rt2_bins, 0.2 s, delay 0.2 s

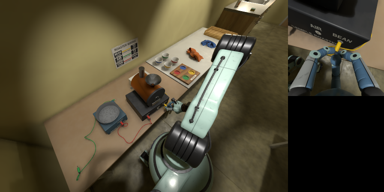R 185 -257 48, 70 12 -70, -10 -96 -26, 10, tips 0 -11 145, -2 6 140, 18 -10 95. Base. Camera 23 161 772, 42 -40 -82, -68 -73 0

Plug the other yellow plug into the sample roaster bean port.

0 128 128 128 150 126 127 255 128 133 125 133 130 132 128 128 128 128 128 128
